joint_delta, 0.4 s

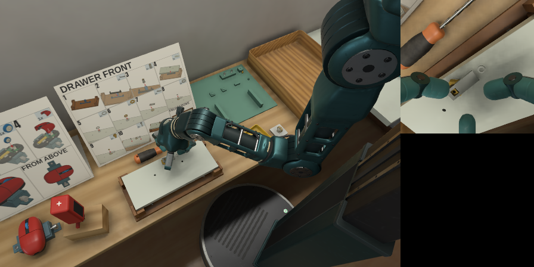R joints -23 -11 121 -13 -67 -151, 378 114 88, 9 14 -99, -99 6 -8, 40, tips 0 -29 137, 24 14 136, -24 14 136. Torso joints 720. Base. Camera 103 384 831, 28 -45 -85, -82 -57 3

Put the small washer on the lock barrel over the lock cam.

R425537469322330698506t500498499i502502500m497502500 B500500500
